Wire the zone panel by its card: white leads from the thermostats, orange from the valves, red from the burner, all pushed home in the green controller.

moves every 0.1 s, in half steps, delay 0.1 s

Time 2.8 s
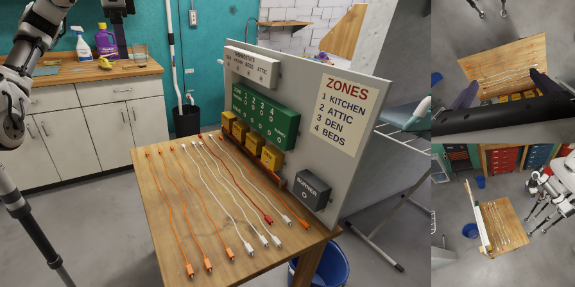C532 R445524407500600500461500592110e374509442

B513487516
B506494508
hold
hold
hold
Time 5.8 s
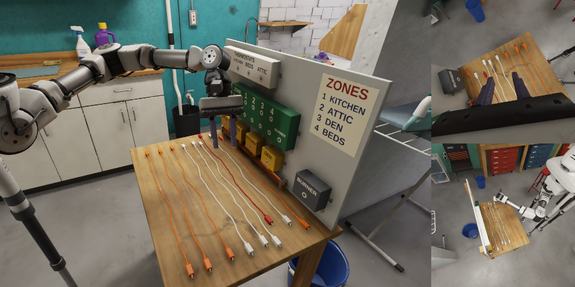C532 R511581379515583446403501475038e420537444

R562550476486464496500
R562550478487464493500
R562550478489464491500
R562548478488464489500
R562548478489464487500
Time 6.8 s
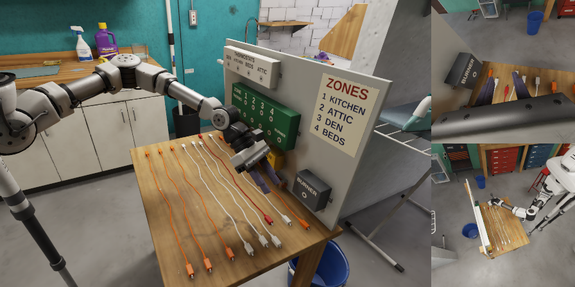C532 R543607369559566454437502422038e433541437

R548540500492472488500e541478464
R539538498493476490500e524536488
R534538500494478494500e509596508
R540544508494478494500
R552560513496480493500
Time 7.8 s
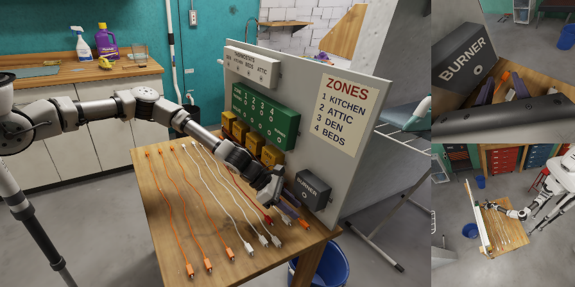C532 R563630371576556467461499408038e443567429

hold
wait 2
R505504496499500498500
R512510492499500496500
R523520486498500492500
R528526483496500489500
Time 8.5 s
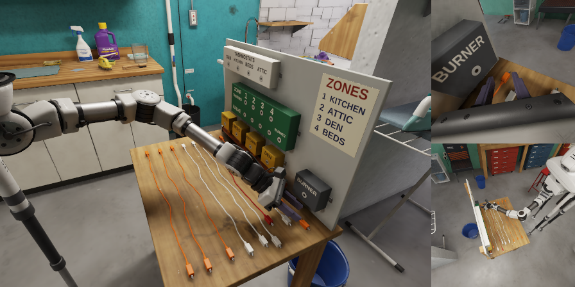C532 R565632370578553467461500408038e444571428

R527532485496500489500
R522534489497500490500
R515530493
R508524498
hold
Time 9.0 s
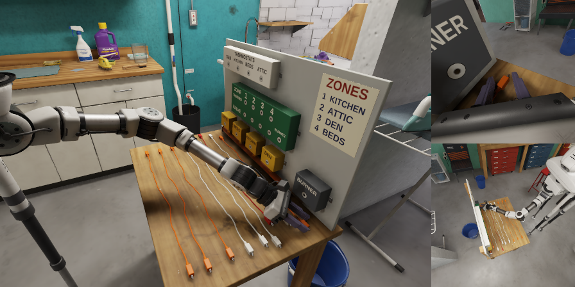C532 R570640367581548466461500408038e446582422

R500504500
hold
R500504500500500500500
R499504498500502500488
R492502496501510502500
R484502490504518505500
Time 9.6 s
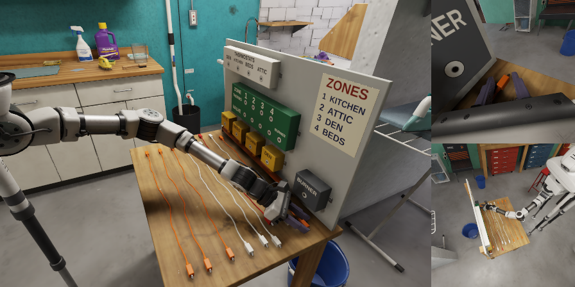C532 R570640367581547465460500408037e447580422

R481500493506522506500
R481498493506526506500
R484496497506528506500e556378438
R486494496506528506500
R483496493507530508500
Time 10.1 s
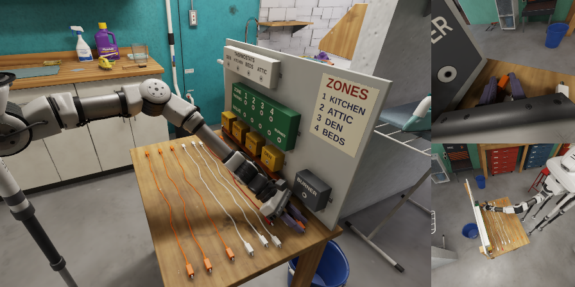C532 R565641365569553450441501419028e458551413

R483496493507530508500e520464458
R484498490507530508500e513490475
R485502492507530508500e508506485
R493500492504520505500e508508487
R502502493e507508489
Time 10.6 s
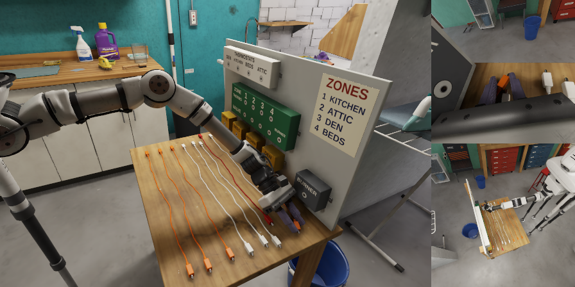C532 R561640363550560438422500438028e462548406

R506500494e504504492
Re499502498
hold
hold
hold
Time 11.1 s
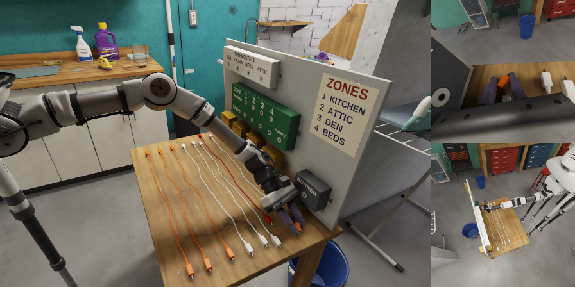C532 R562640363549560437421500438028e463549405

R500490500500500500510
R497476503
R492460513497496499500
R484454522494494495500
R481464527494494495500
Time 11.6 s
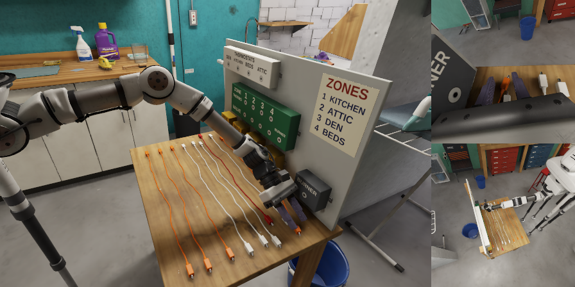C532 R560633365552558437423500436038e460543409

R484478522497496497500
R491490511497498499500
hold
hold
hold
hold
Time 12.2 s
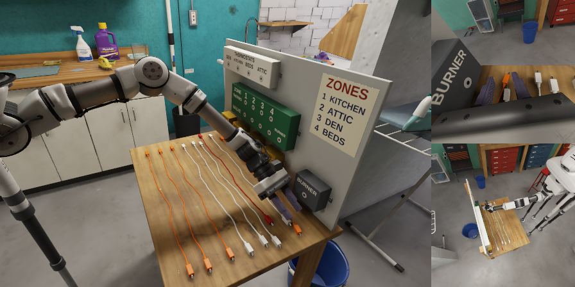C532 R558630368554556437424500435038e457540413

hold
R506510494503500501500
R512522484508500504500
R515536474511498509500
R517544474512498511500
R513544481
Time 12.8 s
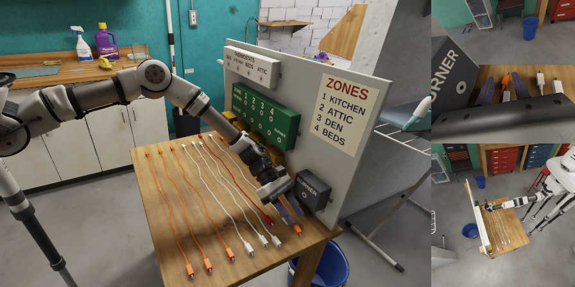C532 R561636364551562441424500435038e462542405

R508538491
R501522497
hold
hold
hold
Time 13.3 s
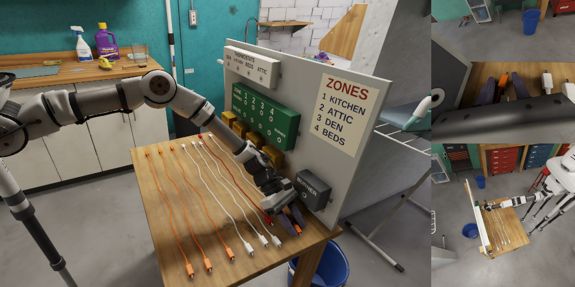C532 R562642362551564442425500434037e463547404

hold
R499502498502500499463
hold
hold
R503502501500500500500
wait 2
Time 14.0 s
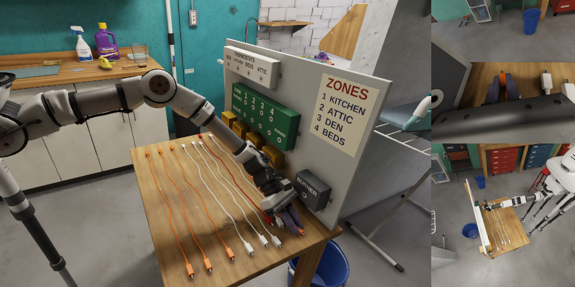C532 R562642362550564442424500435013e463546404

R497492499
R486476494e492474513
R471452486500494500500e476448531
R452430480500482500500
R437420474498474501500
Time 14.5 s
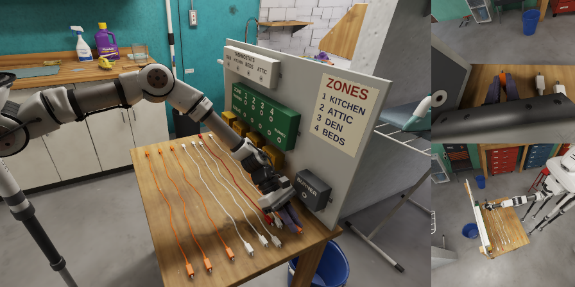C532 R558635360552564444427501432013e458537409

R428422472499468503500
R426426471499466503500
R425428469501466502500e434500577
R423428470501466502500e443522571
R424426472501466502500e455516550
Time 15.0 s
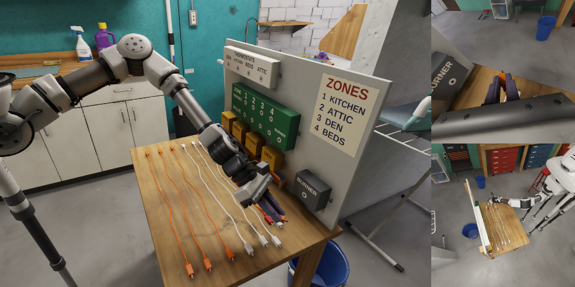C532 R540614352566564461449500414013e442530427

R423424480500466500500e461508537
R420428494500466500500e462502533
R429446529500466500500e459496530
R449476571500466500500e448494535
R473506601500464500500e449504537
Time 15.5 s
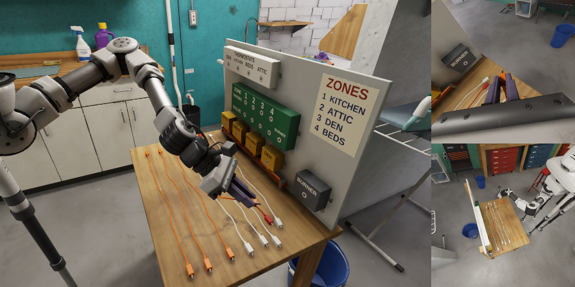C532 R520596353575564483477500403013e430529436

R494532613500464500500e460524532
R508544613500466500500e469532527
R515550613500466500500e476536522
R516550612500464500500e483538518
R516550610500464500500e488540514
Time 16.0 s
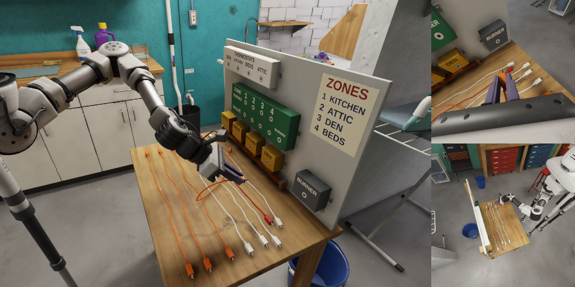C532 R520605382576565506509500400013e422537443

R518548612500466500500e487534512
R520548611502466499500e494534508
R534544601502468499500e512524498
R554538586500472500500e530520488
R563528562500482500500e540518481
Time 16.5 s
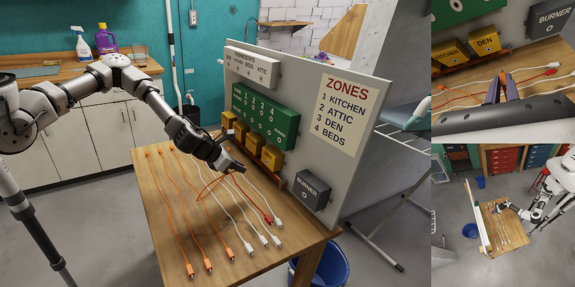C532 R527617409571564529538500407013e423545444

R556516539e533514483
R540504519e520506490
R519500507
hold
R500500500
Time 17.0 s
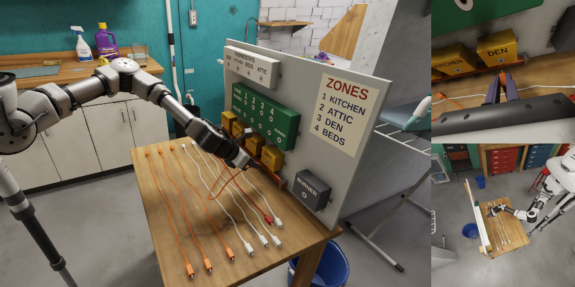C532 R537621417569565533543500410013e427547442

hold
hold
R509500503
R521500506
R526500509
R526500511
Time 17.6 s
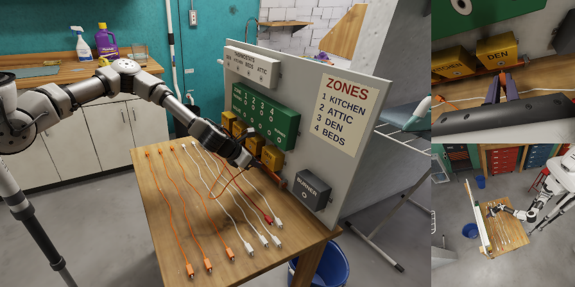C532 R540621418569565533543500410013e429547441

R522498510
R517498507
R514500506
R514500506
R519498509e510496493
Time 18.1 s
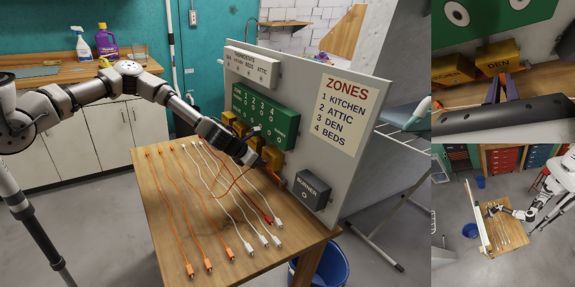C532 R544621420568565533543500410013e431548440

R524498509
R524498509
R522498510
hold
hold
R508498504
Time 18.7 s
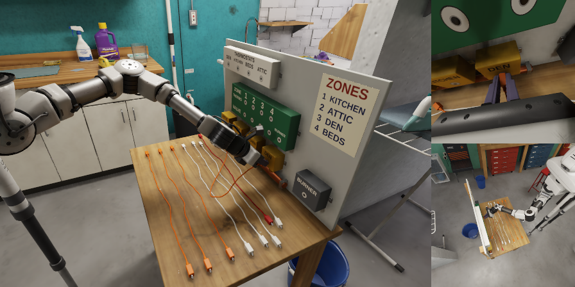C532 R545621421568566532543501410013e432547439

R500498500
R497498499
hold
R499498498
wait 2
R499498498500500500519
hold
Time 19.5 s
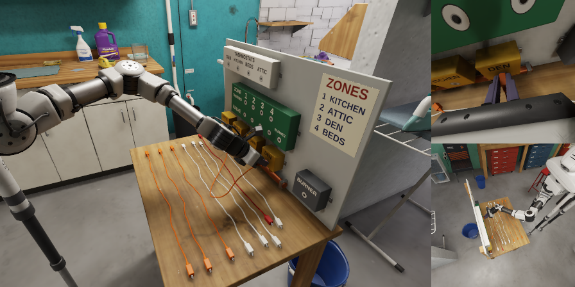C532 R545621421569565533543500410013e432548439

hold
hold
R498500501
hold
R491498497
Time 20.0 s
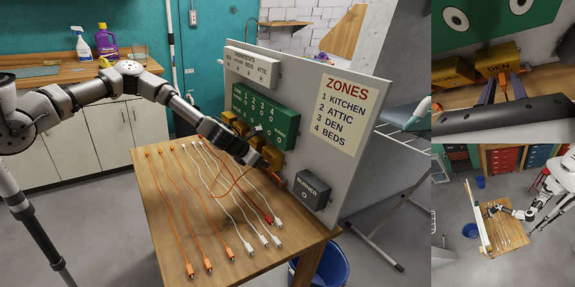C532 R545621420569565533543500410032e432548439

R473494488
R447490479500496500500e475486514
R421488470500490500500e466482519
R412488494500484500500e460486521
R418490540500480500500e449486524
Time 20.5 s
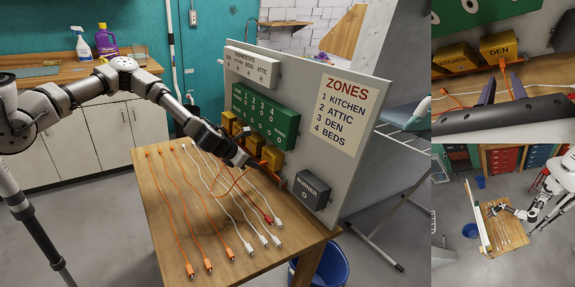C532 R531618416567565537548500412032e425545443

R434494584500476500500e439484527
R449494604500474500500e441488525
R458494607500474500500e446492521
R463496610500476500500e453496517
R466502611500476500500e462498512
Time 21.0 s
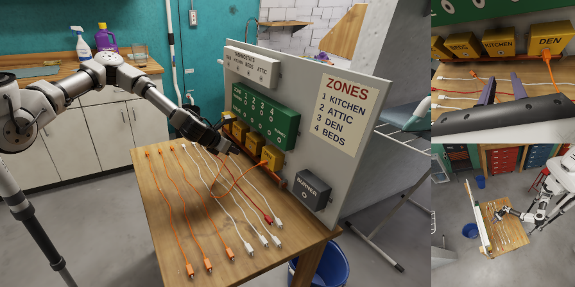C532 R517617440558565550566500425032e410542449

R468512613500474500500e469502510
R474528605502474499500
R480548596502476499500
R488558575500480500500
R495554545
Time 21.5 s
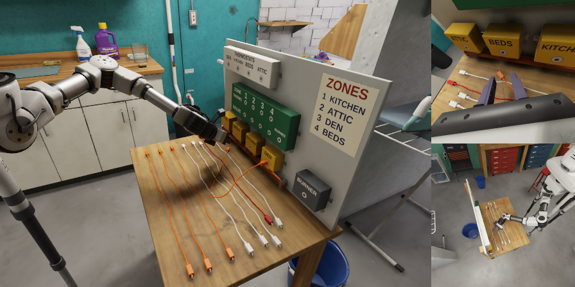C532 R511625466546564561580500440032e406549451

R502538518
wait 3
R500500500
hold
hold
R508508506500494500500e513500496
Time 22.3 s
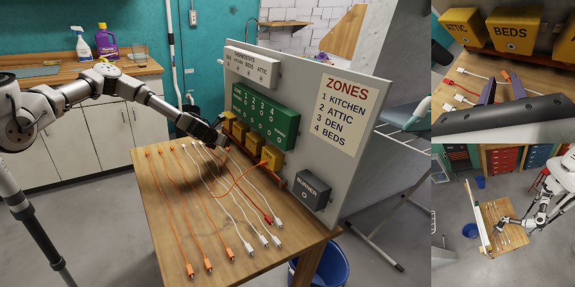C532 R511630469545564562581500441032e407552451

R516518512500488500500
R522532518502482499500
R521540521502480499500
R517540515500486500500
R509532510
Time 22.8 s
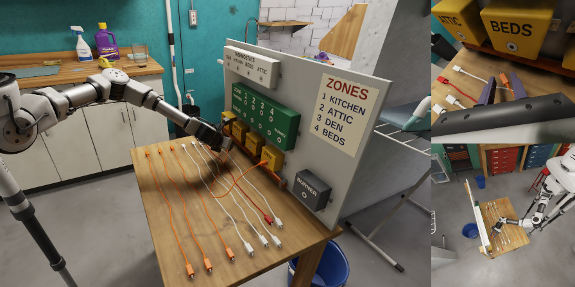C532 R515637472537564567588500452032e416559448

R503518503
hold
R500500500
hold
hold
R500500500500500500468
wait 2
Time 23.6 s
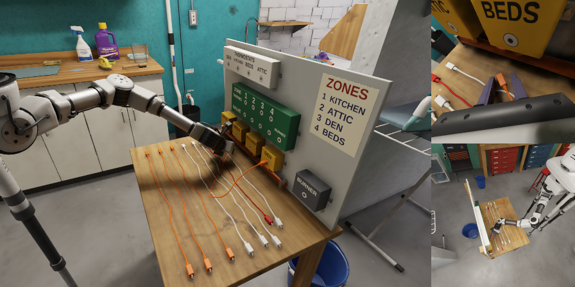C532 R516641473536564568588500453031e417561447

hold
hold
hold
R496490499
R490472495
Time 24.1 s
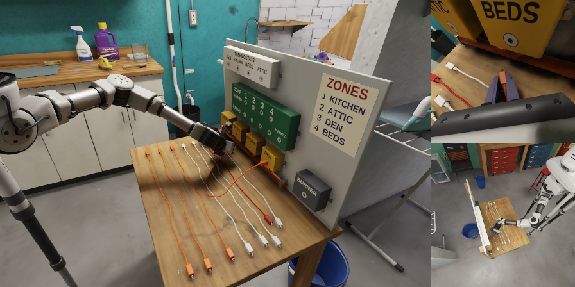C532 R516641473536564568588500453013e416561448

R488442487500506500500
R487414479500516500500
R490402463500524500500e456420512
R499406444500530500500e462420506
R508414424500532500500e473430500
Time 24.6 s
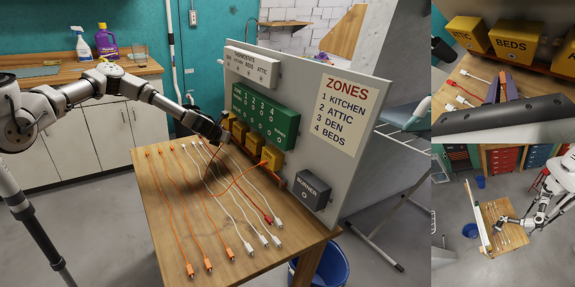C532 R513622467545564563582500442013e407545450

R512420417500532500500e475442500
R512426410500532500500e484446495
R515430407501532497500e487448492
R516430405501532497500e494448487
R519432406500534500500e494458489
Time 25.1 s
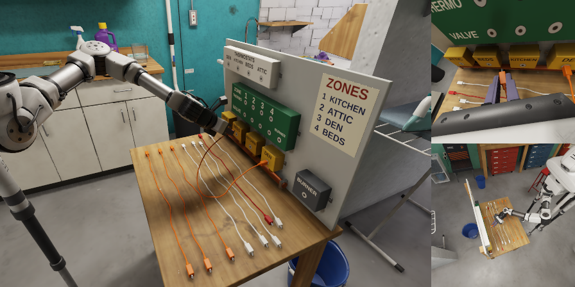C532 R516602445561563548562500421013e403531449

R533444425500530500500e505492496
R558466457500526500500e523518499
R569488487500518500500e535524497
R561498508e537514492
R540502515e525508494
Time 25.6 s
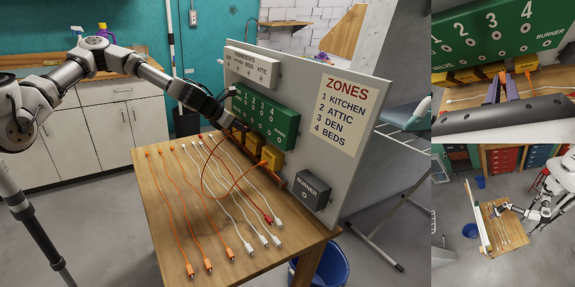C532 R529592432570563534543500410013e409532447

hold
hold
R500500500
hold
hold
hold
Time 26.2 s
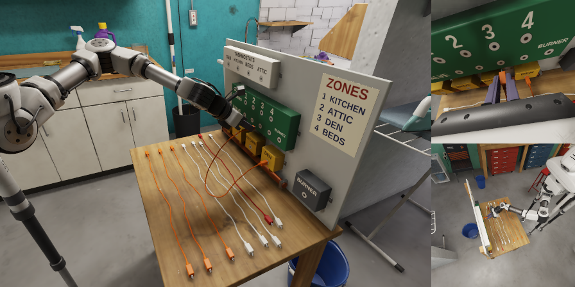C532 R532592434570563534543500410013e411532447

R505498503
R510498505
R514498506
R514500506
R514500506
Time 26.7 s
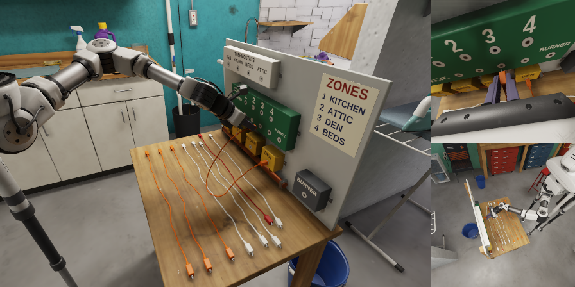C532 R535592435570563534543500410013e413533446

R514500506
R514498506
R514498506
R518498509499500498500
R521498508
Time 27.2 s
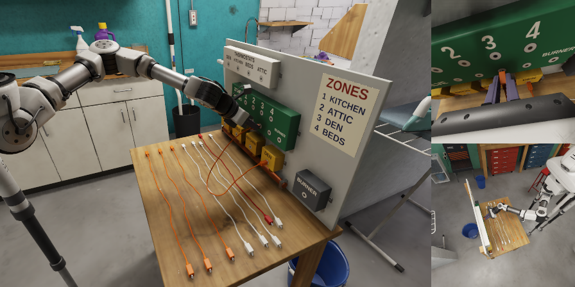C532 R537592436570564533543500410013e415534446

R522498510
R519498509
hold
hold
R508498504
R500498500e494496502
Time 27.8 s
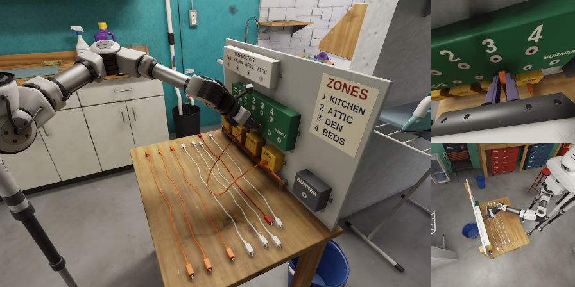C532 R538592437569564533543500410013e415534445

R498498501
hold
hold
R500498500502500499510
R498498501502500499509
hold
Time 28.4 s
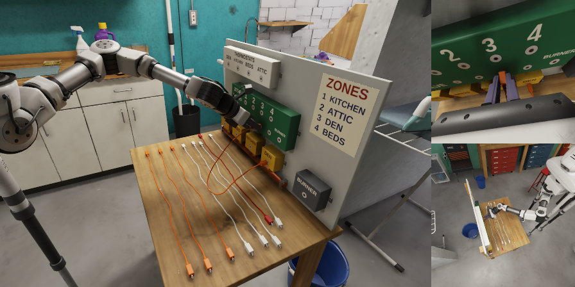C532 R538592437570563533542500409013e415533445

hold
hold
hold
R490498495
R471494486
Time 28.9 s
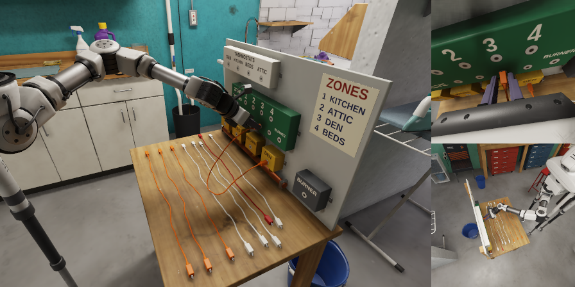C532 R537592436570562534543500410022e414533446

R449490478500494500500
R430488472498484501500e470476503
R419496477498474501500
R417506497500466500500
R419516517500460500500
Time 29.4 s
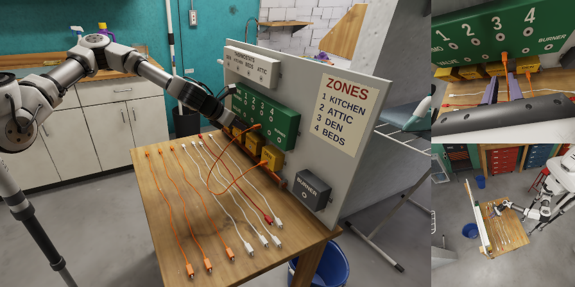C532 R520590432564562544557500418022e407529447

R423524528500458500500
R423526537500458500500
R427528540498458501500e490504503
R427528542498458501500
R428530544500458500500
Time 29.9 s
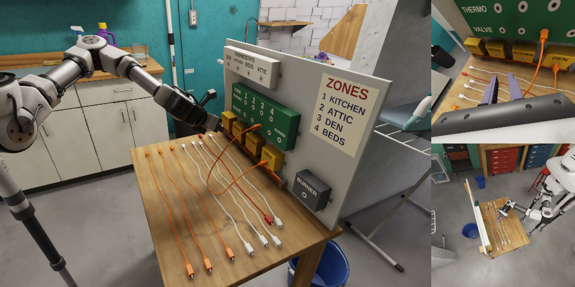C532 R500597440544563564583499444022e403531449

R428530544500458500500
R430530543501458502500
R429528541501460502500
R432528543500460500500
R429530541498458501500
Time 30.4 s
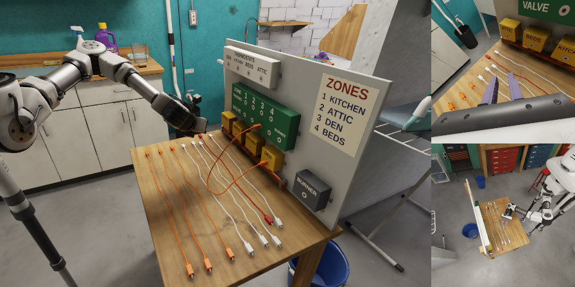C532 R482604451518563575597499477022e399536451

R431534541498458501500
R433534540500460500500e487520506
R434538537500460500500e496502501
R436540537500460500500e500498500
R440544536500460500500e497516503
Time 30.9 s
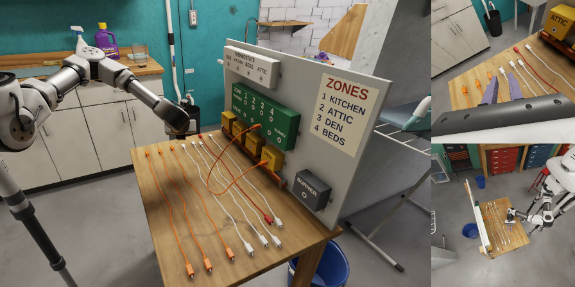C532 R464614461490564576599499514022e397539452

R444552534500458500500e499534504
R451558530500458500500e502546506
R462558525500468500500
R475554520500484500500
R487540512500494500500
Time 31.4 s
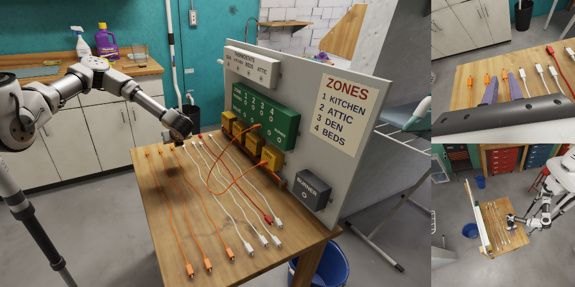C532 R453628469468564570591499542022e396549453

R495520506
hold
hold
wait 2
R497508509
R493516519498502501500
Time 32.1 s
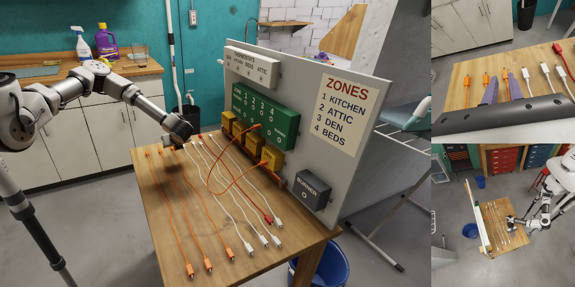C532 R452631470468564569590499543022e396551453

R488532529
R489540533501504502500
R491540524
R495532512
R497518505
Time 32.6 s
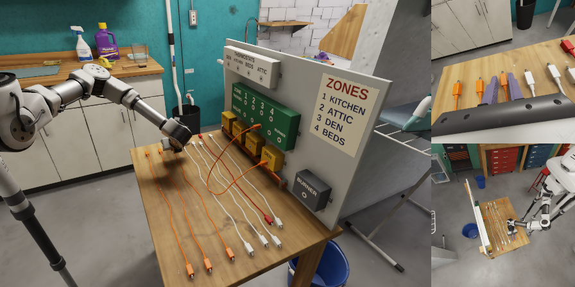C532 R450640476468564570591500541022e395555454

hold
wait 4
R500500500500500500478
hold
hold
hold
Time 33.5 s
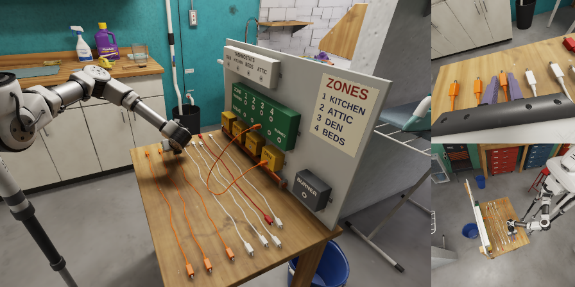C532 R450641476468564570591500541013e395555454

R500496500
R501476497
R503452497500502500500
R505428496500514500500
R507414496500528500500
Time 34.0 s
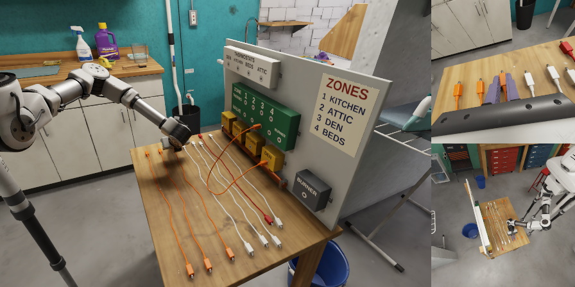C532 R450634476470564570592500540013e392549454

R510408493500536500500
R512410492500540500500
R516412491500540500500
R523416486500540500500
R538428475501540502500e461464489
